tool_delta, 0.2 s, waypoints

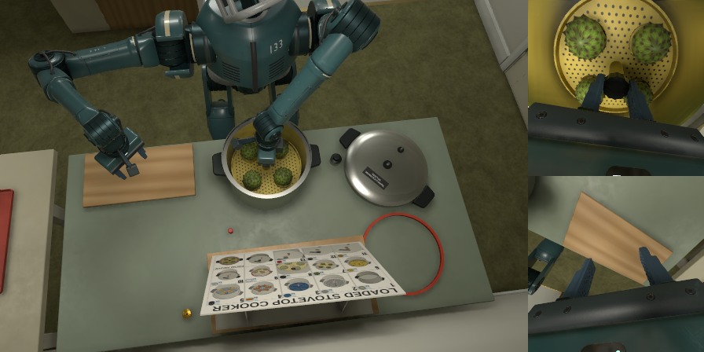R -351 939 368, 0 100 0, -63 0 -78, 68. L 17 1031 428, 0 100 0, 5 0 100, 34. Base. Camera 1962, 1 94 34, 100 -1 0

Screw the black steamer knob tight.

R500500500 L500500500500500559489 B500500500
